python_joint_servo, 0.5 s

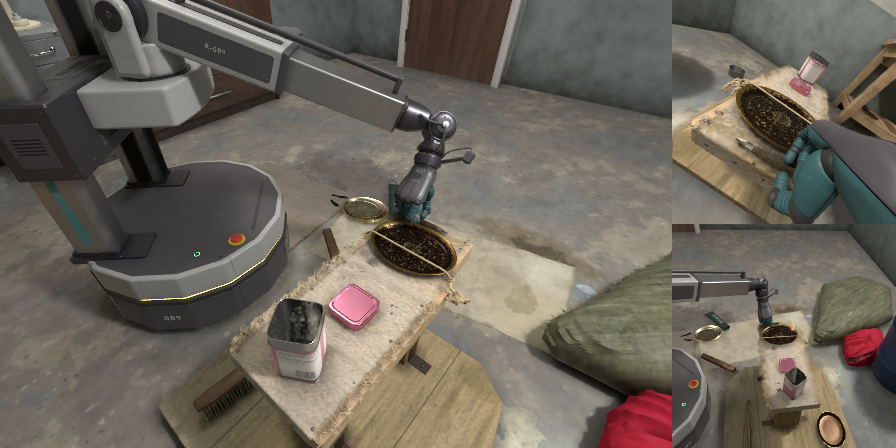R joints 12 71 249 -36 -88 131, 674 -258 -3, 9 -11 -99, -69 -72 2, 0, tips 18 34 104, 19 61 102, 7 36 87, -9 31 78, -19 33 71. Torso joints 294. Camera 452 -912 549, 2 77 -64, 100 -5 -2
arm.servo_j([0.213, 1.235, 0.249, -0.626, -1.528, 2.290])
arm.gripper.move(0.000)
arm.move_thumb(0.018, 0.034, 0.104)
arm.move_index(0.019, 0.061, 0.102)
arm.move_middle(0.007, 0.036, 0.087)
arm.move_ring(-0.009, 0.031, 0.078)
arm.move_little(-0.019, 0.033, 0.071)
torso.move(0.294)

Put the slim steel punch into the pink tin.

arm.servo_j([0.215, 1.231, 0.250, -0.616, -1.518, 2.290])
arm.move_thumb(0.018, 0.039, 0.102)
arm.move_index(0.019, 0.054, 0.101)
arm.move_middle(0.007, 0.035, 0.084)
arm.move_ring(-0.009, 0.030, 0.074)
arm.move_little(-0.017, 0.032, 0.068)
